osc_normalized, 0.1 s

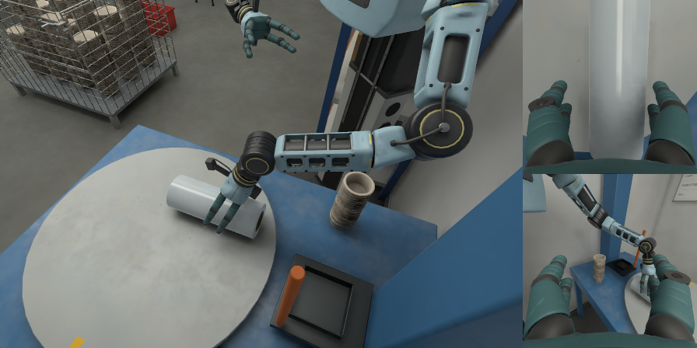R 288 -21 334, -7 100 -7, 99 8 11, 112, tips 19 -66 131, 19 66 131, -19 66 131, -19 -66 131. L 520 248 85, 33 -18 -93, -68 -72 -10, 112, tips 19 66 131, 19 -66 131, -19 -66 131, -19 66 131. Camera 595 633 694, -25 -57 -78, -93 38 2

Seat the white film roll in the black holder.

[0.000, 0.000, 0.000, 0.000, 0.000, 0.000, -1.00, 0.000, 0.000, 0.000, 0.000, 0.000, 0.000, 0.000, 0.000, 0.000, 0.000, 0.000, 0.000, 0.029, -0.028, -0.014, 0.091, 0.062, 0.015, -1.00, 0.000, 0.000, 0.000, 0.000, 0.000, 0.000, 0.000, 0.000, 0.000, 0.000, 0.000, 0.000]
